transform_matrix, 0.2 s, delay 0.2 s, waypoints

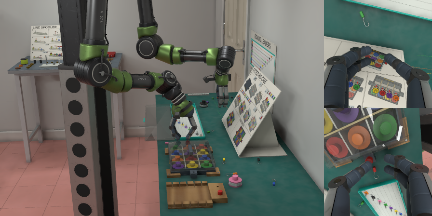R 293 -13 58, 0 0 -100, -100 0 0, 21, tips 0 -20 146, 12 19 147, -12 18 146. L 417 251 122, 0 0 -100, -36 93 0, 23, tips 0 21 145, 12 -20 147, -12 -20 146. Base. Camera 611 -1600 721, -23 92 -32, 97 24 -3
right matrix: 0.004 -1.000 0.002 0.293 -1.000 -0.004 0.000 -0.013 0.000 -0.002 -1.000 0.058; gripper: 0.021; thumb: 0.000 -0.020 0.146; index: 0.012 0.019 0.147; middle: -0.012 0.018 0.146
left matrix: -0.933 -0.359 -0.002 0.417 -0.359 0.933 0.000 0.251 0.002 0.000 -1.000 0.122; gripper: 0.023; thumb: 0.000 0.021 0.145; index: 0.012 -0.020 0.147; middle: -0.012 -0.020 0.146
base: 0.000 0.000 0.000

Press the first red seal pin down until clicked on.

right matrix: 0.005 -1.000 0.001 0.292 -1.000 -0.005 0.000 -0.013 0.000 -0.001 -1.000 0.046; thumb: 0.000 -0.019 0.145
left matrix: -0.933 -0.359 -0.002 0.416 -0.359 0.933 0.000 0.251 0.002 0.001 -1.000 0.123; thumb: 0.000 0.020 0.145; index: 0.012 -0.019 0.147
base: 0.000 -0.001 -0.001
